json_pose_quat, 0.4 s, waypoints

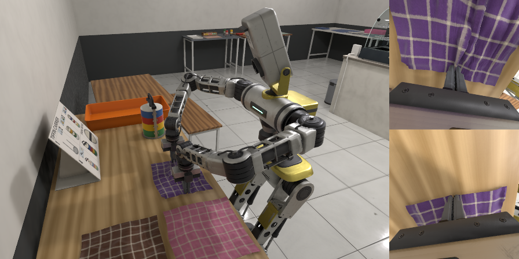R 416 -242 13, 0 0 -100, -100 3 0, 2. L 425 -5 13, 0 0 -100, -100 3 0, 2. Base. Camera 673 785 760, -30 -83 -48, -94 34 0
{"right": {"position": [0.416, -0.242, 0.013], "rotation": [0.000, -0.698, 0.716, -0.002], "gripper": 0.002}, "left": {"position": [0.425, -0.005, 0.013], "rotation": [0.001, 0.697, -0.717, 0.001], "gripper": 0.002}, "base": [0.000, 0.000, 0.000]}

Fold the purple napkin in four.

{"right": {"position": [0.417, -0.243, 0.035], "gripper": 0.000}, "left": {"position": [0.425, -0.004, 0.034], "rotation": [0.002, 0.697, -0.717, 0.000]}}
